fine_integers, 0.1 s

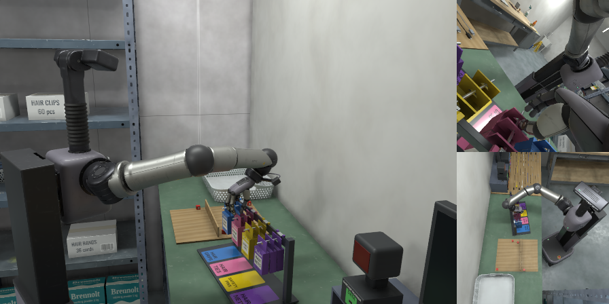R 428 -337 211, -7 2 -100, -93 37 7, 14, tips 13 26 104, 20 53 105, 5 52 105, -9 35 52. Base. Camera -377 -1172 721, 65 71 -26, 74 -67 1
42850,-33746,21057,17333,-25601,-878,1393,1253,2603,10431,1970,5266,10543,473,5246,10497,-887,3474,5221,0,0,0

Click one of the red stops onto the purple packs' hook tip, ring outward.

44652,-30340,23083,15659,-26544,-959,1450,1265,2546,10431,1958,5303,10545,491,5257,10494,-887,3410,5475,4,-5,-5
